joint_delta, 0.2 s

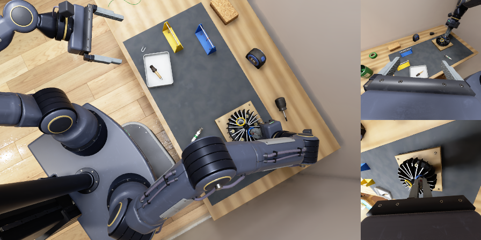R joints -20 53 -55 77 44 77 159, 536 -230 85, -6 40 -91, -28 -88 -37, 9. L joints 0 -33 -10 129 26 45 108, 336 216 319, 68 -49 -54, -63 -77 -9, 110. Torso joints 491. Base. Camera 274 -144 990, 9 12 -99, 79 -61 0

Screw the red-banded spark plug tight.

R496508488495508511573510 L500500499500500500499500 B500500500
